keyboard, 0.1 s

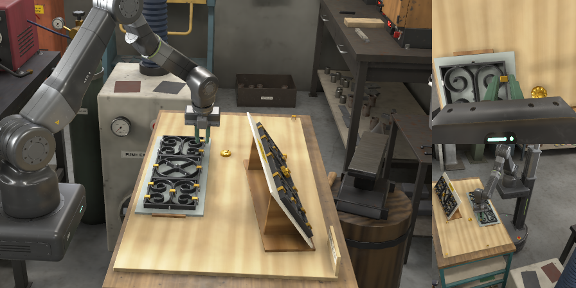R -23 812 1685, 0 97 26, 100 1 -3, 21. Base. Camera 858, 1 44 90, 100 -3 0

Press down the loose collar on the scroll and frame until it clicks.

> r2 w1 k2
